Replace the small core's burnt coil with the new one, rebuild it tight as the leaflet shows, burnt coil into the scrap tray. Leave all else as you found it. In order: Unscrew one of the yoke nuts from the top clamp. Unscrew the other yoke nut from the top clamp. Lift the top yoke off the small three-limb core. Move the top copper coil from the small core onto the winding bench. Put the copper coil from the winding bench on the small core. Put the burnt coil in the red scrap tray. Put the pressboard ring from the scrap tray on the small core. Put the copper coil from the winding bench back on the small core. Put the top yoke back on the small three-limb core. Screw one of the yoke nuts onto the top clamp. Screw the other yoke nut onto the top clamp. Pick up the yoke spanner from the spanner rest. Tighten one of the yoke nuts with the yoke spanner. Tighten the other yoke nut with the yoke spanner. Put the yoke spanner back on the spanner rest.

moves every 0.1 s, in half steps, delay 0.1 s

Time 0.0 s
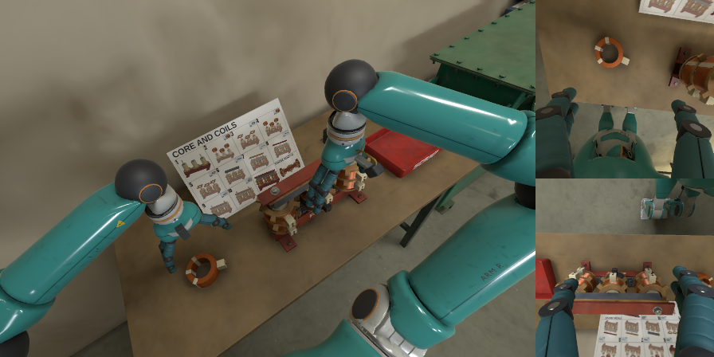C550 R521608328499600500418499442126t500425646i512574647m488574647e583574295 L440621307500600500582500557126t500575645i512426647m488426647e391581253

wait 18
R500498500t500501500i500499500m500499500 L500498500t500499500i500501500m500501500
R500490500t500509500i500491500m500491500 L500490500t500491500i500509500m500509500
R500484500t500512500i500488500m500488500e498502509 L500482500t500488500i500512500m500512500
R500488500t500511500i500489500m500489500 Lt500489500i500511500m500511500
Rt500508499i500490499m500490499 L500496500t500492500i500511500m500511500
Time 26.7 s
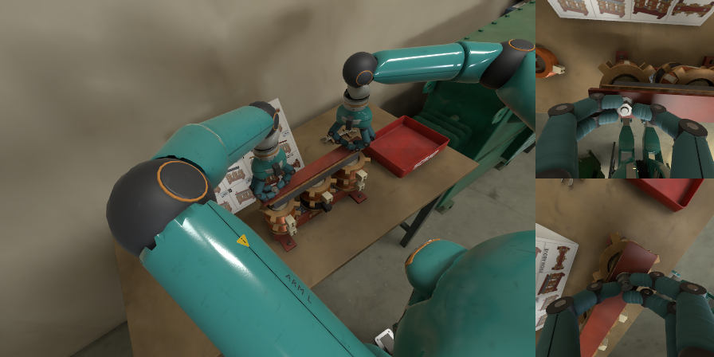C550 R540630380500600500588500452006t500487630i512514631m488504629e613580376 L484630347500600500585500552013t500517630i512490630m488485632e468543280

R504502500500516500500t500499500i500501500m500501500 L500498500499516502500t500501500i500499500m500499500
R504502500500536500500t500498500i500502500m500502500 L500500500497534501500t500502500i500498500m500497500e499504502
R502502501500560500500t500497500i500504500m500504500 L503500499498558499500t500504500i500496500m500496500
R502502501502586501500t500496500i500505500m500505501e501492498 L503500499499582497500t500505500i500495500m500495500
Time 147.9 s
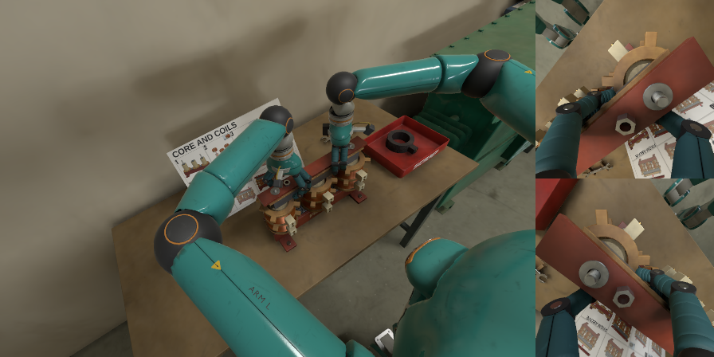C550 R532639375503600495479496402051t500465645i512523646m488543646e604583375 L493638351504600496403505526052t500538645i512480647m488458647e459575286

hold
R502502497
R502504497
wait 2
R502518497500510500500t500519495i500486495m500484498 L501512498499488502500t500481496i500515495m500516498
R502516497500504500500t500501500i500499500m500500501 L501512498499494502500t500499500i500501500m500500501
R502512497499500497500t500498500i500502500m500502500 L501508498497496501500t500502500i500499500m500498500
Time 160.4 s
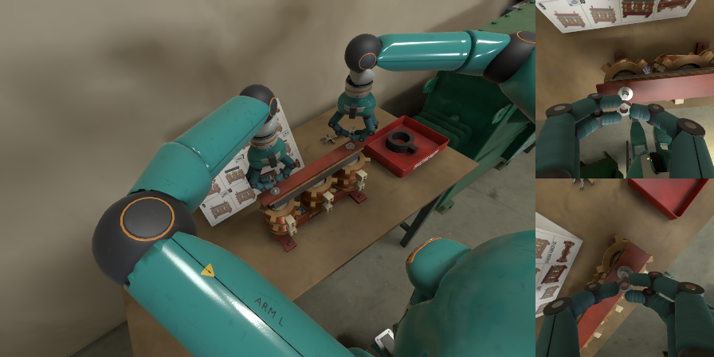C550 R541622380500600500592500460009t500484629i512513631m488507630e613576375 L484620346500600500593500538009t500514629i512488630m488489630e461550277

R499524497 L502526504
R499530497500498500500 L502532504
R500524500 L501526503
R500520500 L502520501
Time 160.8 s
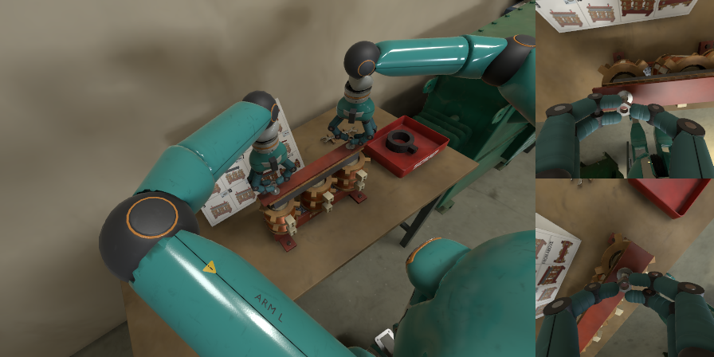C550 R540626380500600500592500461009t500484629i512513631m488507630e613578375 L485625347500600500593500537009t500514629i512488630m488489630e461552278

R500516500 L501516498
L500510500
R500504500
hold
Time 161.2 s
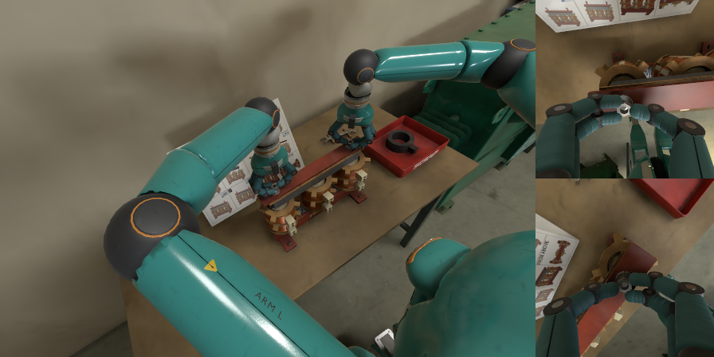C550 R541629380500600500592500461009t500484629i512513631m488507630e613579376 L485627347500600500593500537009t500514629i512488630m488489630e460554279

Rt500503499
R500500500500504500500i500495497m500498499 L501504498500502500500
R499500502500516500500t500504498 L501504498500516500500
R499500502500532500500t500503499 L500502500500534500500
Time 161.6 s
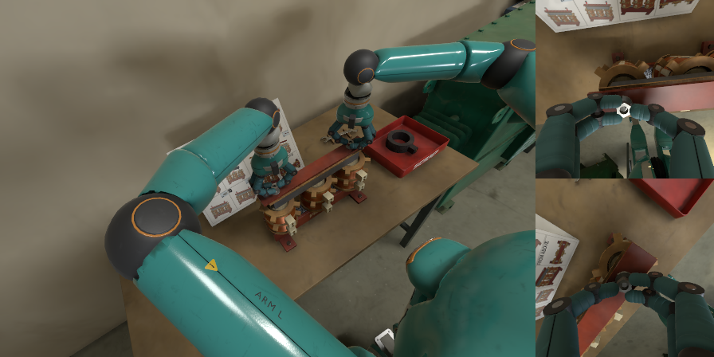C550 R541629380500600500592500460009t500484629i512513631m488507630e613579376 L485628347500600500593500537008t500514629i512489630m488490629e460554279

R499500502502556501500i500496498m500499500 L502498501500556500500t500498500i500503499
R499502502502576501500 L502500501498576499500e497506501
R499502502501596503500m500498499e500492500 L503500502498596499500
R499502502501610503500 L503500502498610499500
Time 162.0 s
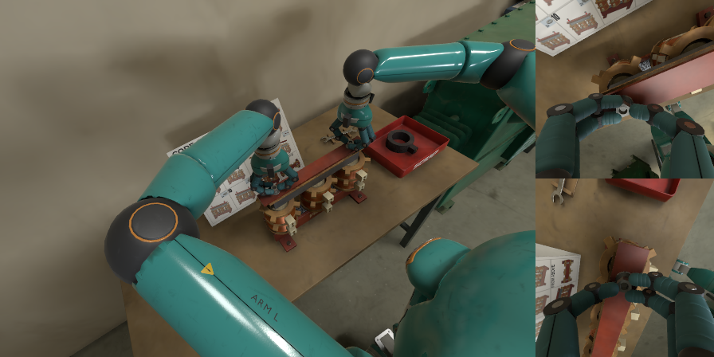C550 R540629380501600500570500429009t500484629i512513631m488507630e613579376 L485628347500600500600500499008t500514629i512489630m488489630e459555279

R501500503499616502500t500504498 L504500500499618497500
R501502503499618502500e500494500 L504500500499620497500e491516499
R501502503502618501500 L504500500498618499500
R502500501502618501500 L504500500498618499500
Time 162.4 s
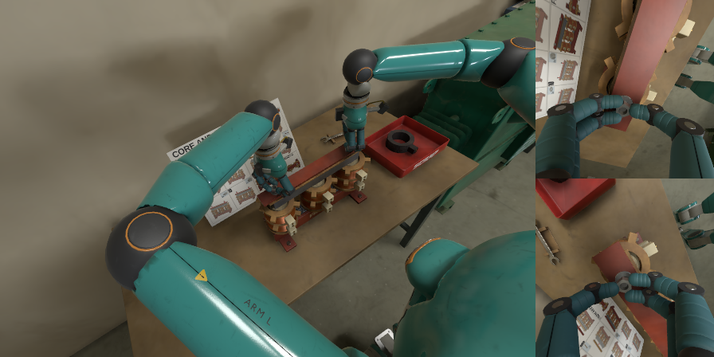C550 R540629380500600499494499400009t500484629i512513630m488507630e613578376 L485628346500600501566501425008t500514629i512490630m488489630e457559278

R503500502501618503500 L504500500497618498500e496514502
R503502502501618503500 L506500499497620498500
R504502500501618503500e503490499 L506500499498620499500
R503502499499618502500 L506500499499620497500
